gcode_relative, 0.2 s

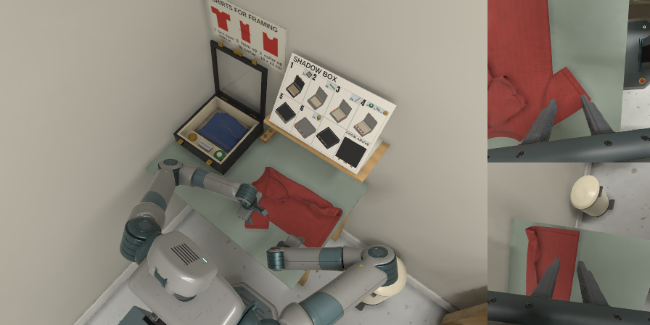R 466 -103 100, 57 -2 -82, -82 3 -57, 38. L 467 135 56, 5 -2 -100, -100 -8 -5, 52. Base. Camera 61 -284 1565, 35 36 -87, 61 -79 -9

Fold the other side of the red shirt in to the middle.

T2 G91 G1 X-3.2 Y-1.0 Z-13.1 A1.0 B1.0 C-3.1 S52.3
